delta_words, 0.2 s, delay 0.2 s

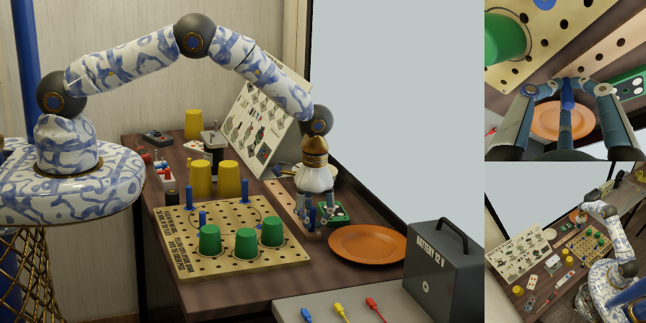R 168 756 1454, 0 100 0, 79 0 62, 13, tips 0 -12 148, 14 9 147, -13 8 147. Base. Camera 799, 0 38 92, 100 0 0

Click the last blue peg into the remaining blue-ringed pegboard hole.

R left 10 up 30 away 2 cw 1 open 9t500528481i467481473m533481471 B500500500
